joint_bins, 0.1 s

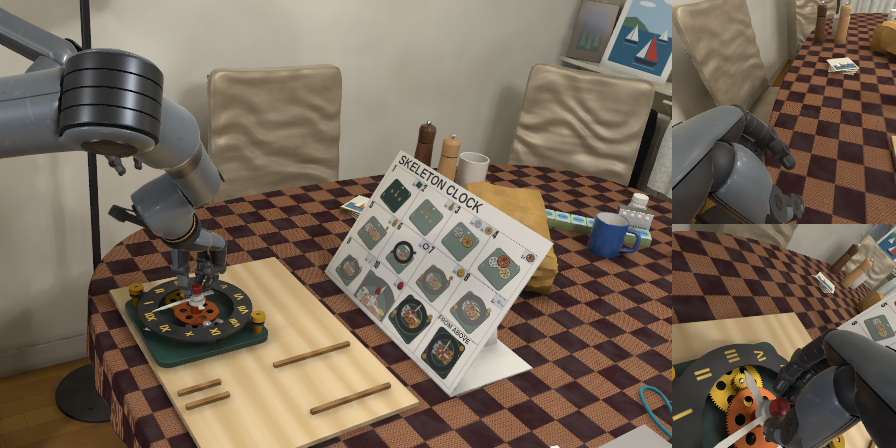R joints 105 82 -126 122 -125 26 -123, 470 -186 95, 1 -2 -100, 90 43 0, 24, tips 17 27 124, 25 67 124, 6 67 125, -13 40 66. L joints 75 94 -83 131 -127 46 -65, 496 167 175, 18 -51 -84, -87 -48 10, 13, tips 16 -26 123, 25 -67 125, 6 -43 74, -13 -40 67. Torso joints 617. Base. Camera -12 -1092 736, 59 68 -44, 79 -61 11

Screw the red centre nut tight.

128 128 128 128 128 128 128 47 128 132 128 128 125 128 128 124 128 128 128 128 128 128 128 128 128 128 128 36 128 128 128 128 128 128 128 128 128 128 128 128 128 128 128 128
